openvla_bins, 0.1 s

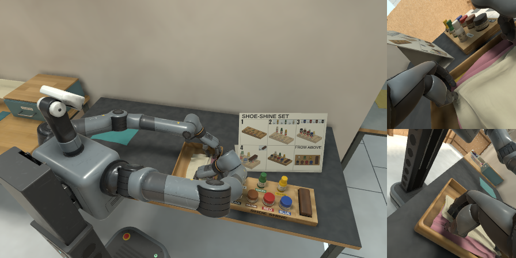R 48 267 1146, 1 75 67, -97 -16 19, 19, tips 17 29 123, 25 64 124, 6 65 125, -13 41 65. L 96 140 1288, 5 76 64, -96 -13 23, 13, tips 17 -33 123, 25 -62 125, 6 -62 124, -13 -41 65. Base. Camera 994, -3 -75 -66

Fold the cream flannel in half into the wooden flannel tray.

129 126 126 128 128 128 63 128 129 128 127 127 128 128 127 128 128 128 128 129 127 126 128 128 128 50 128 126 127 128 130 128 128 130 128 128 128 128 128 128 128
